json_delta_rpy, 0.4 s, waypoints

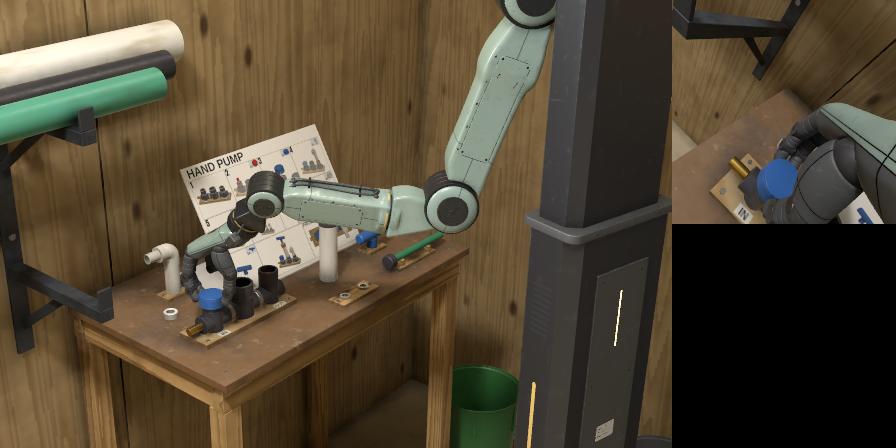R 450 450 867, 0 1 -100, 90 43 0, 43, tips 18 23 149, 31 86 150, 8 86 150, -14 51 68. Base. Camera -1163 1301 1801, 75 -53 -40, -58 -81 0

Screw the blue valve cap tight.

{"arm": {"position": {"x": 0.6, "y": -0.2, "z": 0.8}, "rotation": {"roll": -0.5, "pitch": -0.2, "yaw": -22.8}, "grip": 0.24, "thumb": {"thumb_x": 6.2, "thumb_y": 27.2, "thumb_z": -6.1}, "index": {"index_x": -2.0, "index_y": -13.5, "index_z": -3.0}, "middle": {"middle_x": -0.5, "middle_y": -12.7, "middle_z": -3.8}, "ring": {"ring_x": 0.0, "ring_y": -0.8, "ring_z": 0.4}}}
